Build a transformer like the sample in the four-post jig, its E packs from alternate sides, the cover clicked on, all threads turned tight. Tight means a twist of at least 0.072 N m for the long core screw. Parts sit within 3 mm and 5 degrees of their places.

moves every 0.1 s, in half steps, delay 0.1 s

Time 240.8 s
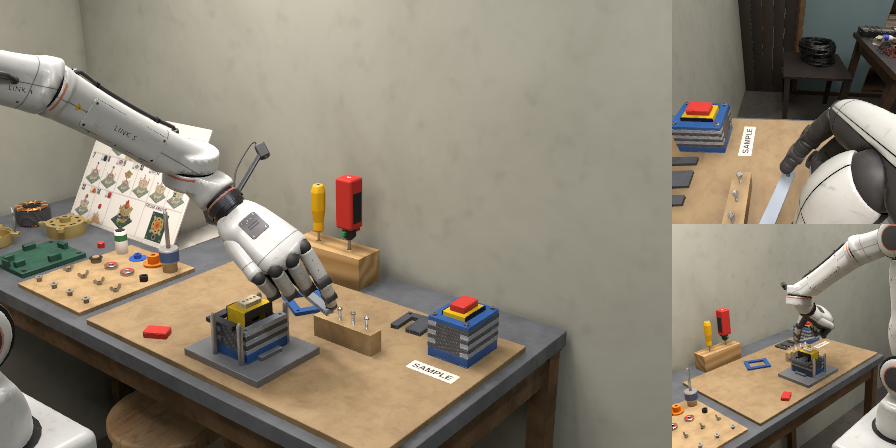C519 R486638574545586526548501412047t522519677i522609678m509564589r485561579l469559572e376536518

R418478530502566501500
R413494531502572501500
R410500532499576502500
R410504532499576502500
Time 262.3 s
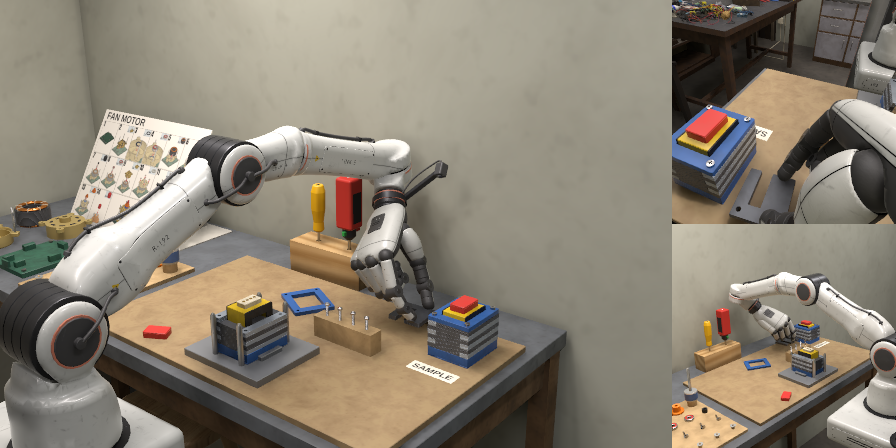C519 R533657597542587473442502419022t521538677i522598678m509564589r486561580l469559572e454585569

R494424491500442500500t502518495i503484496
R494430491500436500500t502520495i502481496
R497442491500432500500
R500464488499428502500i502481495
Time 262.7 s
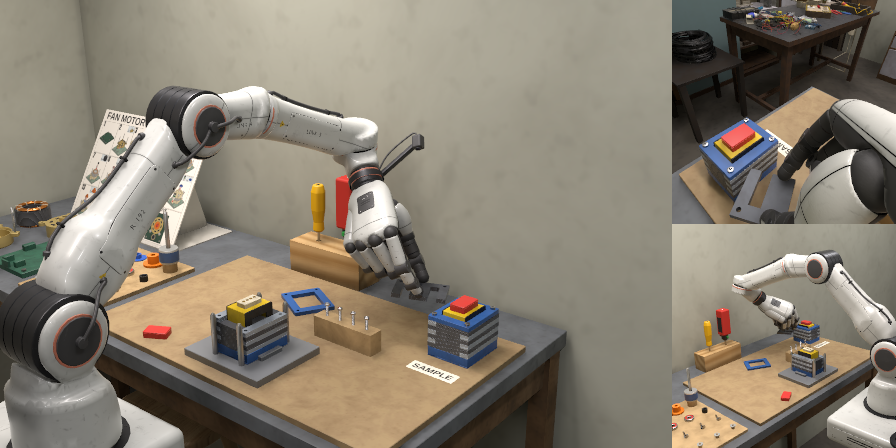C519 R533642597550586495485503401022t521538677i521599678m509564589r486561579l469559572e437557555

R502484487499424502500
R502492487500422500500
R500494488500422500500
R500494488499422502500
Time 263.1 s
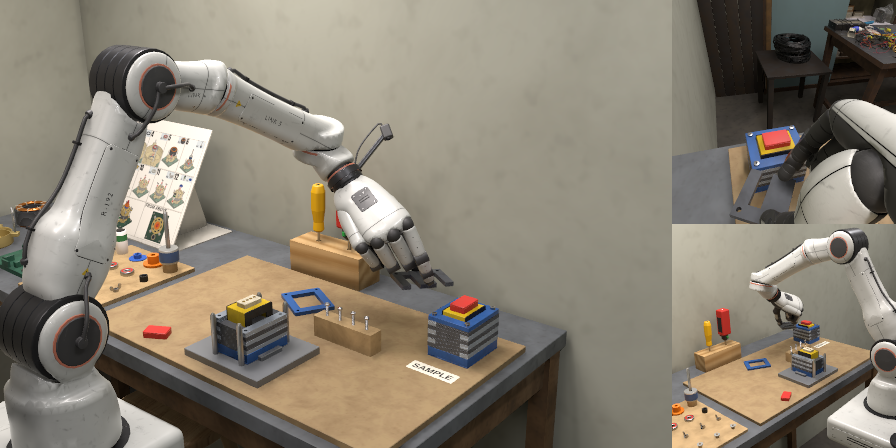C519 R534639596547587519533502406022t521538677i521598678m509564589r486561579l469559572e427546542

R502496487499426502500
R500496478502428501500
R497496472502430501500
R494494470501444498500
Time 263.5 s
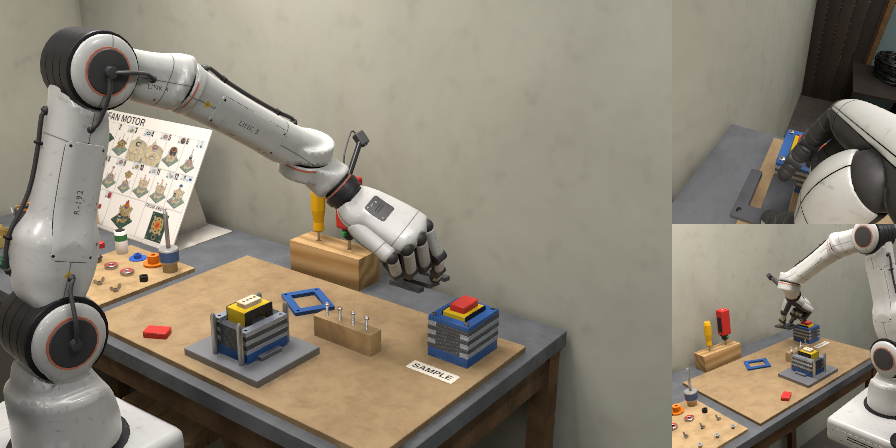C519 R533640595529587540579503438022t521538677i522598678m509564589r486561579l469559572e418539525

R492494471501458498500
R493494474500466500500
R495494478500474500500
R496496481500480500500
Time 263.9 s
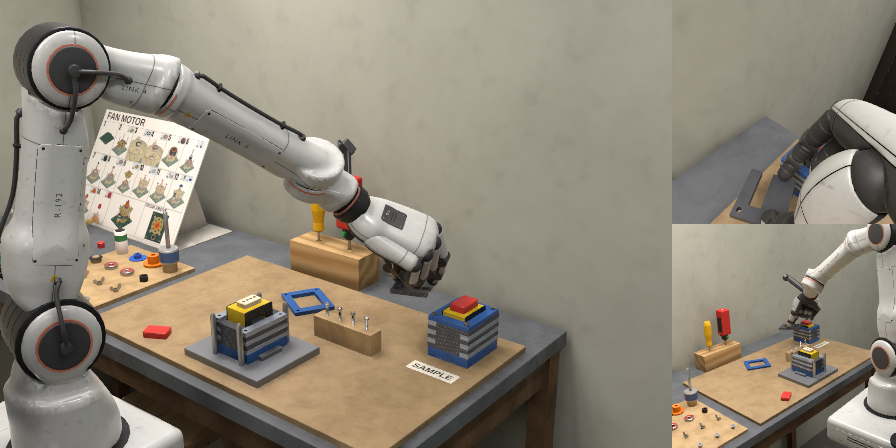C519 R531639589512587548596503472022t521538677i522598678m509564589r486561579l469559572e412537517

R496496483501484498500
R495496485501484498500
R495496485500486500500
R497496486500486500500
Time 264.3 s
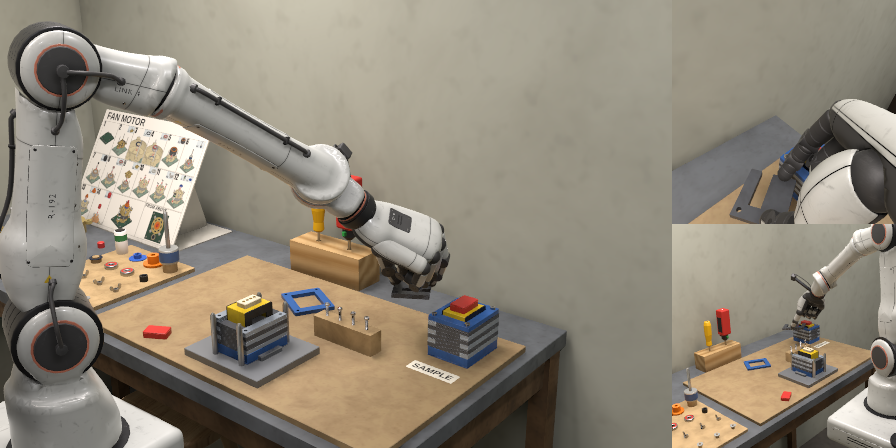C519 R530639587507587549599502483022t521538677i522598678m509564589r486561579l469559572e411537515

R496498488500486500500
R494498487500484500500
R493498486502482501500
R494496484502480501500
